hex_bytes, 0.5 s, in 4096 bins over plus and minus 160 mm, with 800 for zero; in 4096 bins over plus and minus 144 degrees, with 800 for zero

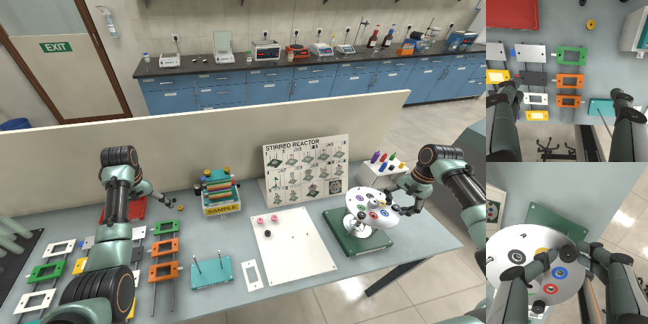R 556 605 426, 0 100 0, 66 0 -75, 28, tips 0 -23 145, 12 21 146, -12 23 146. L -332 592 405, 0 100 0, 98 0 21, 126, tips 0 75 145, 12 -74 147, -12 -74 147. Base. Head -12 42. Camera 795, 0 67 74, 100 0 0

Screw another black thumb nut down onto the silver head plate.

7E08148037FF8014BBBFD800800800800800800800800800800800800800800800000800800800800800800800800800800800800800800
